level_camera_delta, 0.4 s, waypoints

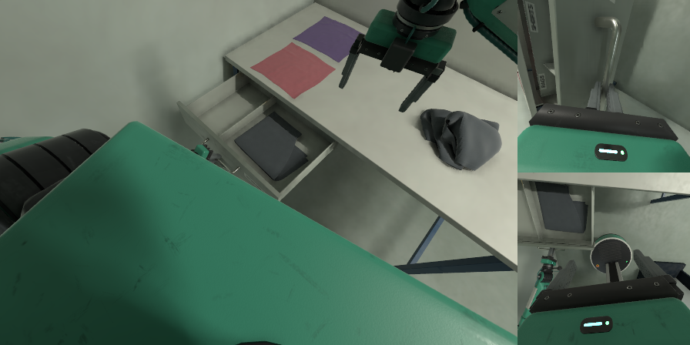R 223 298 324, 0 100 0, 85 0 -52, 110. L -175 768 453, 52 70 48, -50 71 -49, 12. Base. Head 32 63. Camera 1474, 0 89 45, 100 0 0

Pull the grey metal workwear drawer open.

R500500499500500500500 L488499491500500501496 B500500500
